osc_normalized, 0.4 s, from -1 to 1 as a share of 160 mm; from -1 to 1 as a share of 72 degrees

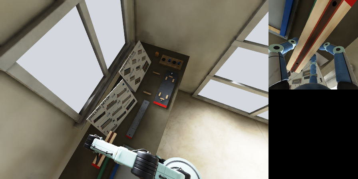R 509 28 145, -1 0 -100, 100 -2 -1, 52, tips 0 -52 147, 18 14 145, -23 14 144. Base. Camera 223 14 1238, 22 -42 -88, -91 -41 -3

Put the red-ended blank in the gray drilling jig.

[-0.512, -0.283, 0.002, -0.003, -0.003, 0.007, 0.49, 0.000, 0.000, 0.000, 0.000, 0.000, 0.000, 0.000, 0.000, 0.000, 0.000, 0.000, 0.000]
